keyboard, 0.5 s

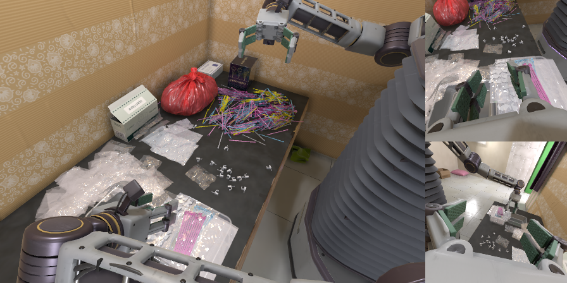R 149 235 585, -26 32 -91, -95 8 30, 112. L -88 463 261, 36 66 66, 92 -17 -34, 54. Camera 588, 5 69 72, 100 -7 0

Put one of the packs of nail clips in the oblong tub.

L> f12 w2
